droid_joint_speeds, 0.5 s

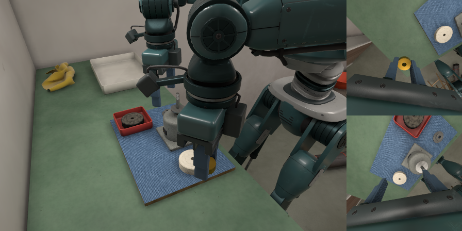R joints 102 9 -95 71 -77 91 -74, 508 1 200, -2 1 -100, -70 -71 1, 90. L joints 117 38 -120 74 -66 85 158, 552 277 216, 0 -1 -100, -78 -63 1, 29. Torso joints 402. Base. Camera 703 500 489, -33 -76 -56, -91 42 -3

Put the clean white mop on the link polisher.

[-0.15, -0.44, -0.06, -0.19, -0.08, -0.14, 0.24, 0.18, 0.00, 0.00, 0.00, 0.00, 0.00, 0.00, 0.00, 0.99, 0.000, 0.000, 0.000, 0.000]
